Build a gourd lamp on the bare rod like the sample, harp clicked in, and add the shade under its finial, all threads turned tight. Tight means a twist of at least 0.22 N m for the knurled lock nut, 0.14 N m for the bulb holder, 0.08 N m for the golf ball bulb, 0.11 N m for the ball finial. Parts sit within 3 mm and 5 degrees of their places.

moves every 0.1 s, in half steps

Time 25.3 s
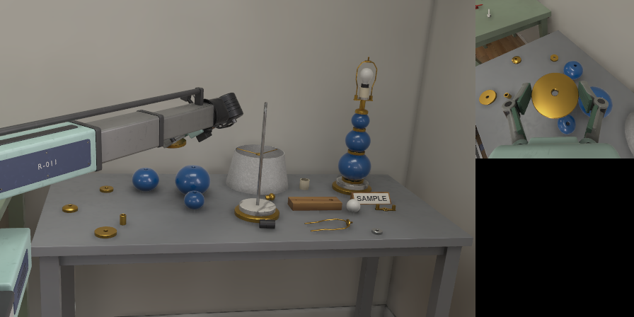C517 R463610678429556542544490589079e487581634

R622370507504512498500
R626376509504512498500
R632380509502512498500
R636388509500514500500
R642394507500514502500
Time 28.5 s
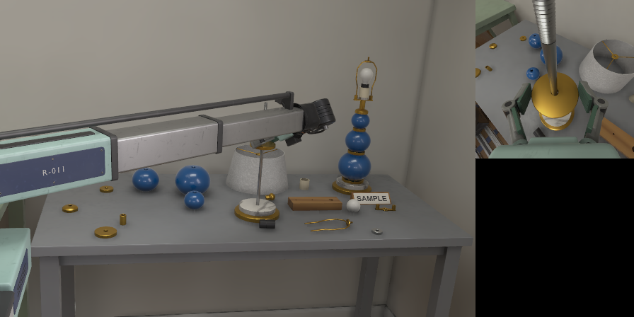C517 R529612679434554553563500578079e547582633

R502614500
R502614502
R502616500
R502616500
R502614500
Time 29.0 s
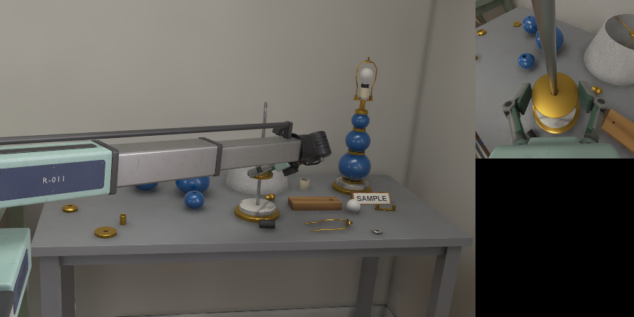C517 R529636679434554553563500578079e547603633

R502610500
R502600502
R502584502
R502562500
R502538500
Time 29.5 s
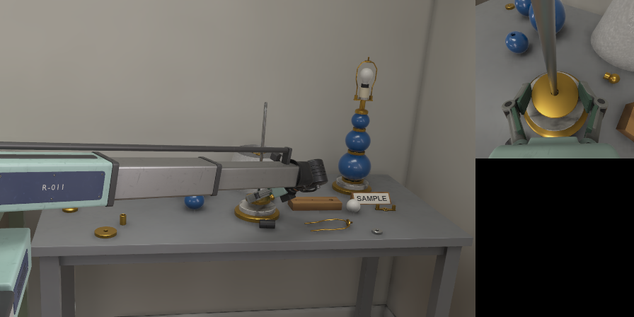C517 R529655679434554552563500578079e548621633

R502518500
hold
hold
hold
R502500502500500500517
hold
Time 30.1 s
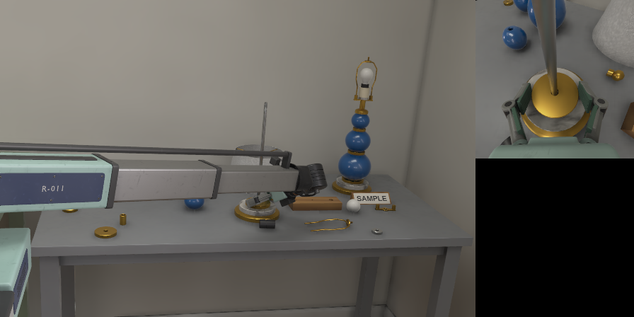C517 R529658679434555552563500578079e548623633

hold
hold
hold
hold
R506492494
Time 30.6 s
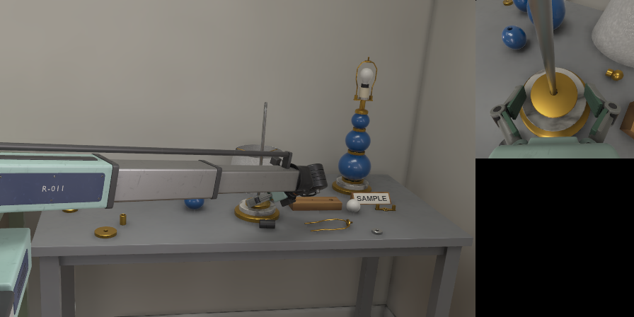C517 R529658679435554552563500578096e548623633

R518482482
R529472469
R531464453500502500500
R510464434500500482500
R476466413499496452500
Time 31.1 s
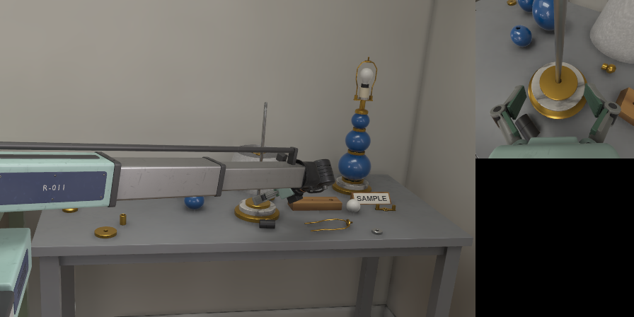C517 R534652671437557553563497578096e551618627

R442472407498486420500
R418476412494474400500
R410478430492464392500
R409480448490454392500
R409480468488446394500
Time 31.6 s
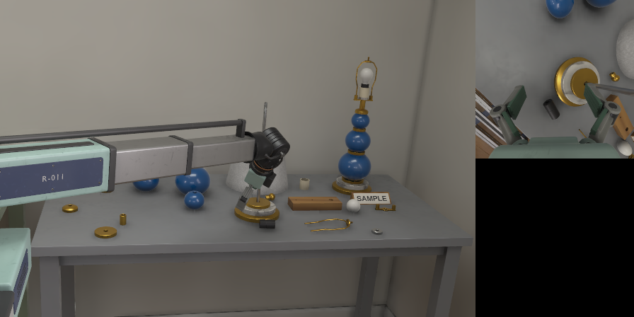C517 R517647656479588542530465589096e515597615

R410482486486438398500
R410484502482434400500
R412488516480430404500
R413490530478428407500
R415492542476424409500
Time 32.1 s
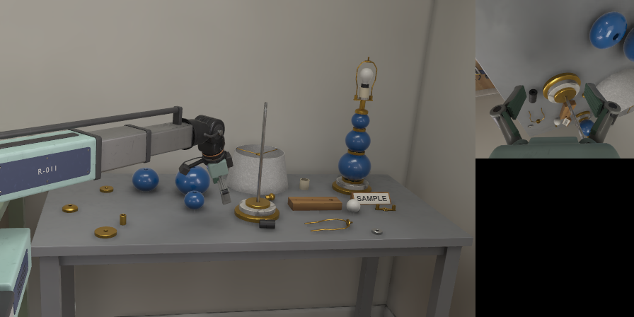C517 R499645657526591533463478590096e474592618

R415494554472422413500
R416498564470420413500
R416500574468420415500
R418504582468420417500
R418510590466420417500
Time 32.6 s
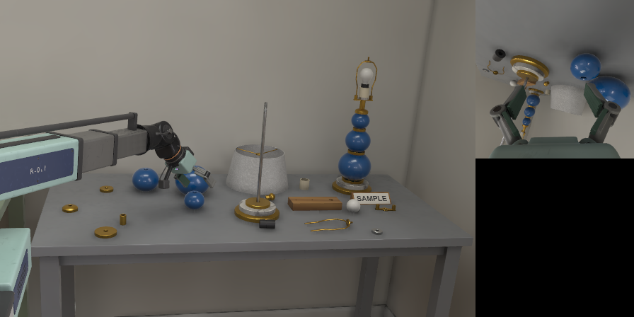C517 R482645671556573539422531555096e443600625

R422512598464422417500
R424518604462422417500
R427520610462424417500
R433526608460426419500
R444528605460430421500
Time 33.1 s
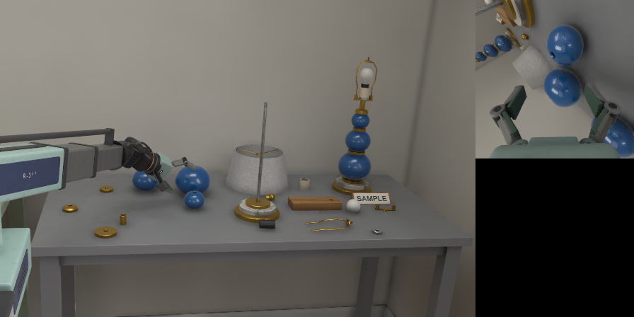C517 R467649692566548557441581499096e424615635

R458524587466440429500
R475520563471454443500
R487512540481468460500
hold
hold
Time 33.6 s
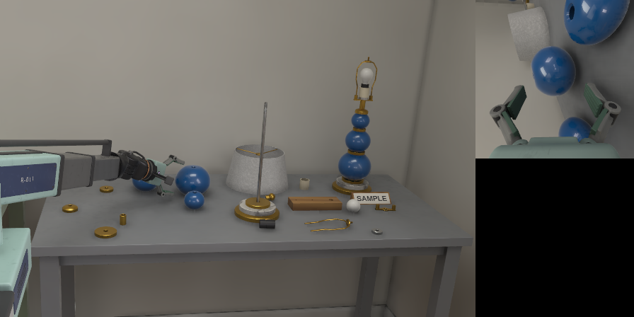C517 R463652703563537568475593473096e420625641

hold
hold
hold
R510506512
R519512526
R531520539
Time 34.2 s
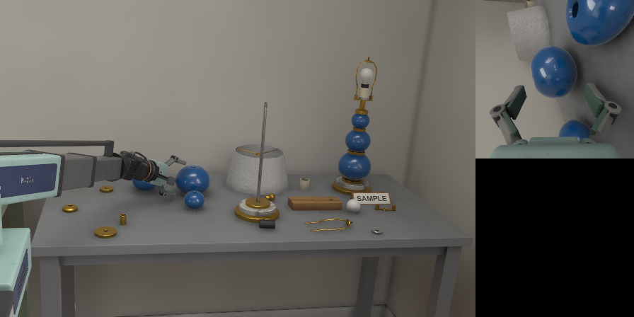C517 R464653706563537568475593473096e422626642

R537522543
R533520537
R525516529
R516508516
R508504506
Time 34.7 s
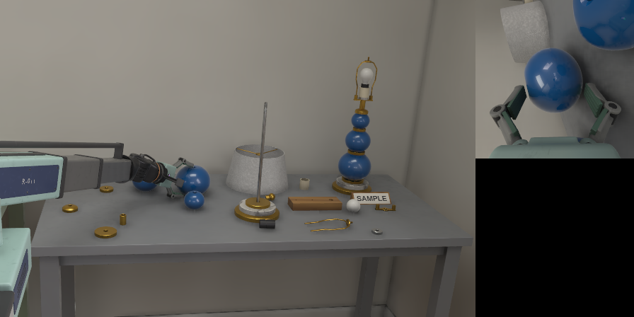C517 R470656712563537568475593473096e427629649

hold
hold
R502502500500500500460
R502502500500500500460
R502502500500500500460
hold
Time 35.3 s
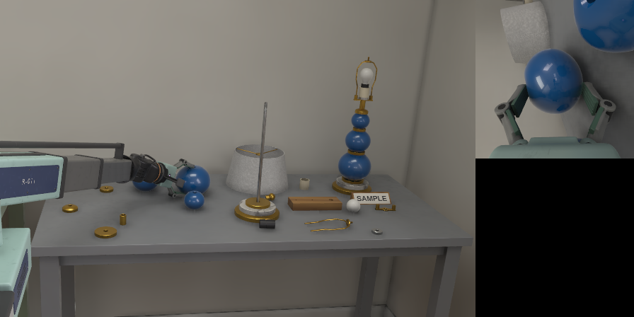C517 R470656712563537568475593473089e427629650

R500502500500500500460
R500502502500500500490
R500502502500500500490
R500502502500500500490
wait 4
R502498502494500504500
R506494506488500510500
R512490510480500520500
R516486514473500525500
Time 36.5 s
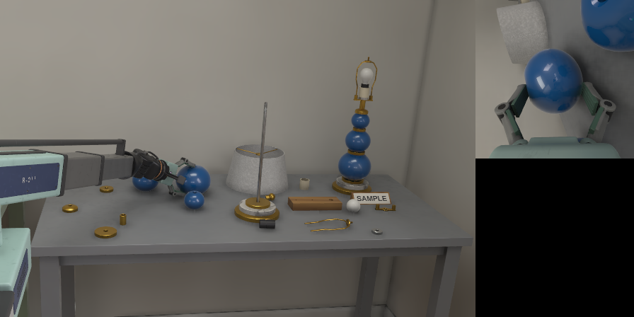C517 R471655712561543566471590468089e429625651

R518484518469500529500
R518486520467500531500
R517486522467500531500
R517490522469500529510
R517492522473500525500
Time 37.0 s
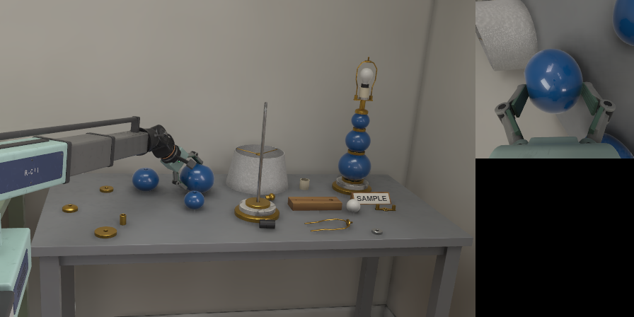C517 R474652716549569553453572449089e438610663

R516496520482500518500
R512500514490500510500
hold
R502500502504500496500
R500504500510500492500
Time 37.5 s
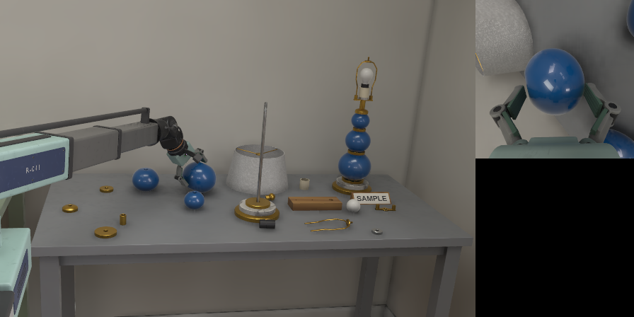C517 R477652719544577547448564444096e443606669

R500506500514500486500
R500506500514500484500
R500504500514500486500
R498502500512500488500
hold
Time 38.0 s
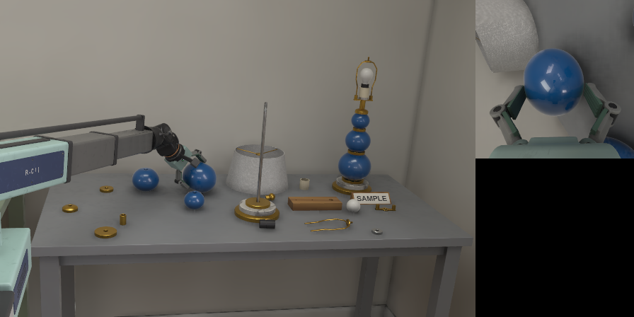C517 R477653719550568554454574450096e440611665

hold
R500500500502500498500
hold
hold
R500500500500500500460
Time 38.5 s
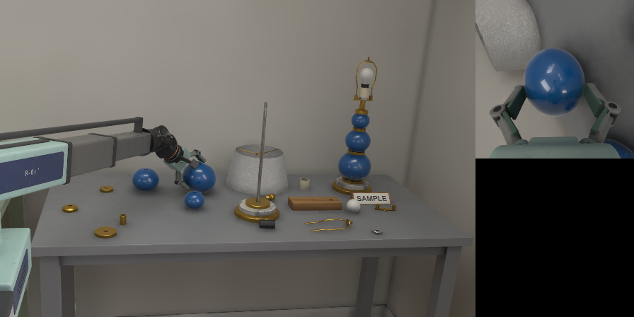C517 R476653719551566555455575452096e439612664

R500500500500500500460
R500500500500500500460
hold
R500500500500500500490
R500500500500500500490
R500500500500500500490
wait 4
R500488500
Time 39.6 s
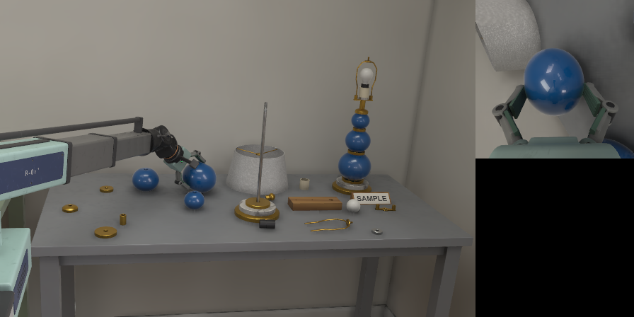C517 R476653719551566555455575452093e439612664

R502474500
R504446496502500498500
R508418490504502496500
R517392478506502494500
R525374469508504492500
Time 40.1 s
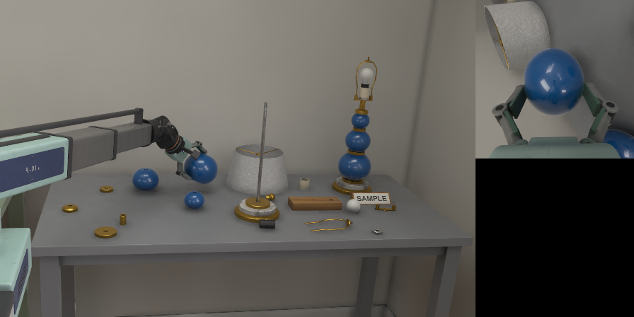C517 R478642718552565555456576453093e440603662

R533368457508504490500
R537366451508506488500
R543368447508506488500
R545368445510506488500
R547370445510506488500
